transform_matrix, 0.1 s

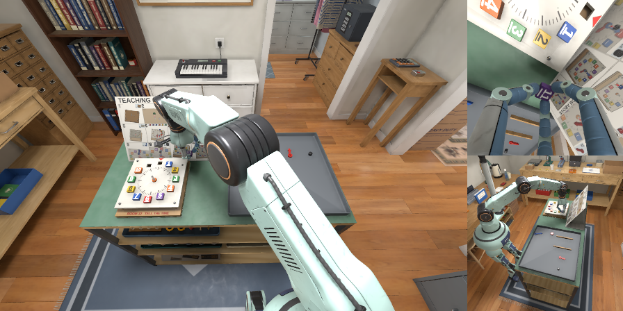R 547 398 127, 9 -3 -100, 100 4 9, 25, tips 0 -19 145, 18 10 147, -19 10 146. Base. Head 0 50. Camera 47 210 702, 64 0 -77, 0 -100 0
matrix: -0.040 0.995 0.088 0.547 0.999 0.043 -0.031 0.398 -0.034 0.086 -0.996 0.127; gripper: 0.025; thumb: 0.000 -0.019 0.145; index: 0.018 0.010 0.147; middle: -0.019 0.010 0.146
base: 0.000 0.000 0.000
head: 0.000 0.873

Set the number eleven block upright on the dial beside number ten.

matrix: -0.022 0.996 0.085 0.538 0.999 0.024 -0.026 0.424 -0.028 0.085 -0.996 0.117; gripper: 0.010; thumb: 0.000 -0.013 0.143; index: 0.006 0.005 0.141; middle: -0.007 0.005 0.141
head: 0.002 0.873
